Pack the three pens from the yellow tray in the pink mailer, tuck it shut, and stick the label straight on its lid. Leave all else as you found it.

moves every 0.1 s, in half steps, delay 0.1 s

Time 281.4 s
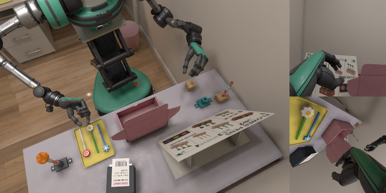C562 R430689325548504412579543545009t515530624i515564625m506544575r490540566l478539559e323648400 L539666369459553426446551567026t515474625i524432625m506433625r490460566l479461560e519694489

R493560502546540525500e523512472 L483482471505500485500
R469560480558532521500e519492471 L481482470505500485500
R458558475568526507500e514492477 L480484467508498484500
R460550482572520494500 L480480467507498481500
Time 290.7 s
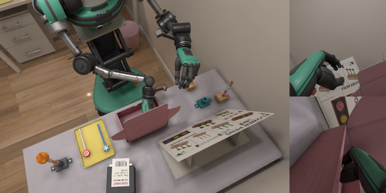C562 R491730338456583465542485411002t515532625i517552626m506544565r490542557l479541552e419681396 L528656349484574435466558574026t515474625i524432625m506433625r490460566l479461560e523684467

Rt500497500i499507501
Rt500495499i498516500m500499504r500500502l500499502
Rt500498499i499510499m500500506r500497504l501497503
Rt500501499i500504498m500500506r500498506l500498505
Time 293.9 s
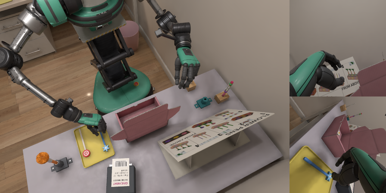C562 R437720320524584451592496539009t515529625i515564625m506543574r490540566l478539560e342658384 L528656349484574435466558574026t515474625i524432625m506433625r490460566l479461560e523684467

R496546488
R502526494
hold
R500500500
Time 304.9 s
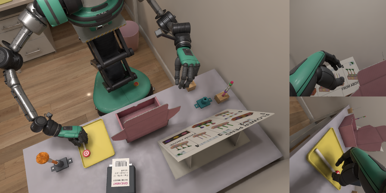C562 R415728311526584452590496543010t515529624i515565626m506543574r490540566l479539559e339659386 L528656349484574435466558574026t515474625i524432625m506433625r490460566l479461560e523684467

R506510502
R508504503
R508500503
R504500501
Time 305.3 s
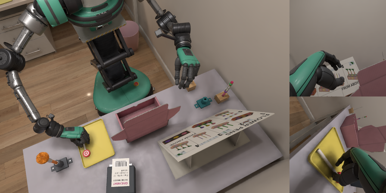C562 R416731311527584452590496544010t515529624i515565626m506543574r490540566l479539559e340661386 L528656349484574435466558574026t515474625i524432625m506433625r490460566l479461560e523684467

R498506499
R495512496t500502500i500496500
R495510496t500504500i500494500
Ri501494500
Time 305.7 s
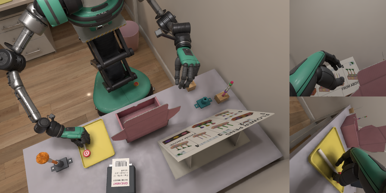C562 R416731311527584452590496543007t514531624i515563626m506543574r490540566l479539559e341662386 L528655349484574435466558574026t515474625i524432625m506433625r490460566l479461560e523684467

Rt501503501i501493500
Rt501504500i501491499
Rt501505500i501491499
R498510499t501506500i501491499
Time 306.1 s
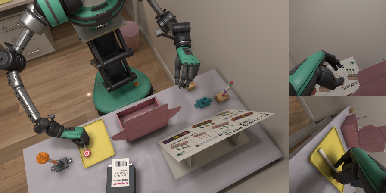C562 R416731311527583452590496543003t514533625i515559627m506543574r490540566l479539559e341662386 L528656349484574435466558574026t515474625i524432625m506433625r490460566l479461560e523684467

Rt501506500
Rt501507499
Rt502505498i501492498
Rt503511496i502487496m500500498r500500498l500500498
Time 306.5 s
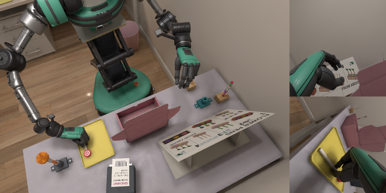C562 R416731311527583452590496543000t513535625i516555626m506543574r490540566l479539559e341662386 L528656349484574435466558574026t515474625i524432625m506433625r490460566l479461560e523684467

Rt503516494i503481493m500500497r500500497l501500497
R499508497t503517494m500500497r500500497
R498498499m500500497r500500497l501501497
R498486499m500500497r500500497
R499468497t503514496i503485495m500500497r500500497l500500498
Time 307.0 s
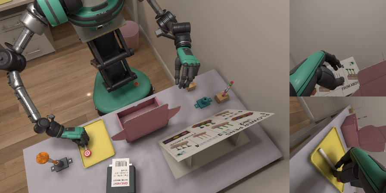C562 R416731311527584452590496544000t513536625i516554626m506543570r490540562l479540556e340661386 L528656349484574435466558574026t515474625i524432625m506433625r490460566l479461560e523684467

R501458498t503509498i502490497m500500497r500500497l500500498
R499470502i501491497m500500497l500500498
R501488503t503510497i500493498r500501498l500501499
Rm500501498l500501499
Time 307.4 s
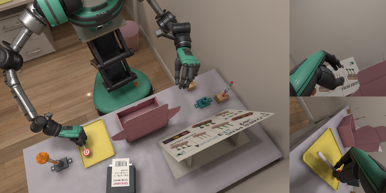C562 R416725311527584452590496544000t514534625i517552626m506543566r490540559l479540553e339658386 L528656349484574435466558574026t515474625i524432625m506433625r490460566l479461560e523684467

Rr499502499
R499498502500502500500
R505486510501508503500
R515474518501516504500
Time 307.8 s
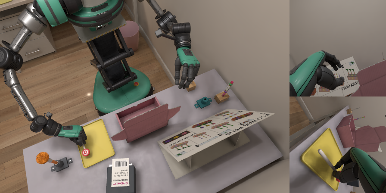C562 R416725311526584452590496543000t514535625i516553626m506544565r490542558l478541552e339658386 L528656349484574435466558574026t515474625i524432625m506433625r490460566l479461560e523684467

R535470521501526509500
R550472522503538510500
R558470521505544510500
R562470522505544510500t502511496i501492497m500500501
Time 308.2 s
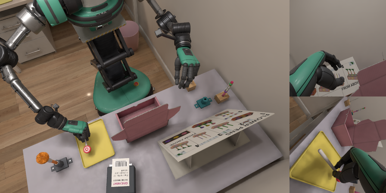C562 R423719315511586450597501523000t514535625i516553626m506544565r490542558l478541552e337653385 L528656349484574435466558574026t515474625i524432625m506433625r490460566l479461560e523684467

R565470521504546512500
R565472521504550512500t502511497i501493498
R574472526504558512500t502513497i501494498e569546471
R586470532505566515500t502515496i501492498m500500499
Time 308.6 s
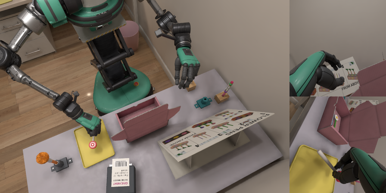C562 R435714320487587453599510491000t514534625i516553626m506544566r490542558l478541552e346657380 L528656349484574435466558574026t515474625i524432625m506433625r490460566l479461560e523684467

R595472544505568517500i502489496m500500498r500501499l500501499
R597476551505564517500t502513496i502485495
R597484562505562517500t503516495i503485495r500501498
R599490569505560517500t503518494i503485495m500501499e660512486
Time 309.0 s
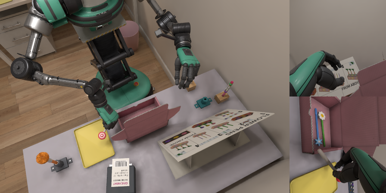C562 R453708329460586468584520449000t514535625i516552626m506544564r490543557l478542552e374667374 L528656349484574435466558574026t515474625i524432625m506433625r490460566l479461560e523684467

R597498573505558517500e663502502
R594504571505558517500e660498521
R587520560504546512500t504516494i500488495e640500535
R577538546503532510500t505517494i500487495
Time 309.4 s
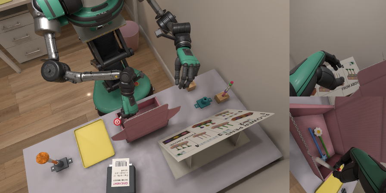C562 R470707342444582489557529423000t513535625i519552626m506545563r490543556l478542551e398667375 L528656349484574435466558574026t515474625i524432625m506433625r490460566l479461560e523684467

R558546529502520505500i500488495
R541542517501512503500i501484494
R521528505500506500500t505516494
R508512503500502500500
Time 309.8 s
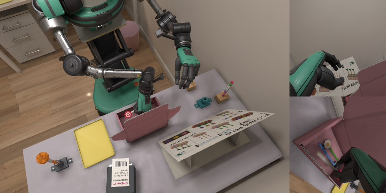C562 R483715349439579500542533415000t514537624i517554626m506545563r490543556l478542551e417667383 L528656349484574435466558574026t515474625i524432625m506433625r490460566l479461560e523684467

Rt504514495i502485495
Rt503510497i502489496
R500500500t502508498i501491497
R501516496m500499501r500500501
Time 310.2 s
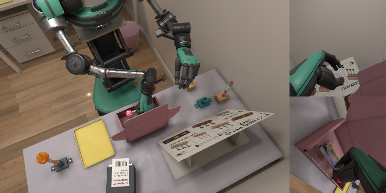C562 R484717349439579501541533415000t515536625i516553626m506545563r490543556l478542551e419667384 L528656349484574435466558574026t515474625i524432625m506433625r490460566l479461560e523684467

R503536492i501494498l501499501
R501550492t502512496m500499502r500499501
R501550492
R500540494
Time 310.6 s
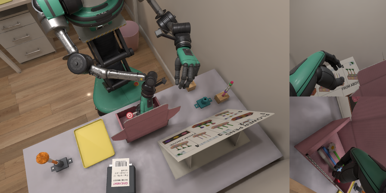C562 R484724348439579501541533415000t515534625i517552626m506544564r490542557l479541552e421669387 L528656349484574435466558574026t515474625i524432625m506433625r490460566l479461560e523684467

R501528498t502510497i501495499
R500516500t501504499i500498500
Rt500499500i500501500
Rt500498500
